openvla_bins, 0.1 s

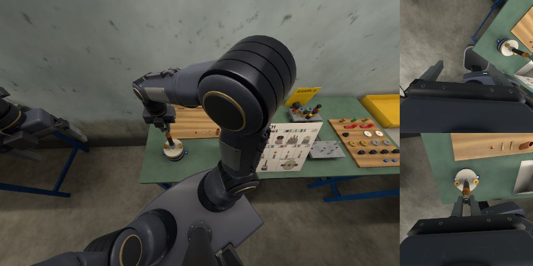R -150 -18 584, 0 52 86, 100 -3 2, 16. L -409 42 389, 0 52 86, 85 -45 27, 110. Base. Head -32 59. Camera 764, 0 -52 -86

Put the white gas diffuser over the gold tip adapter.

128 128 129 128 128 128 25 128 128 128 128 128 128 255 128 128 128 128 128
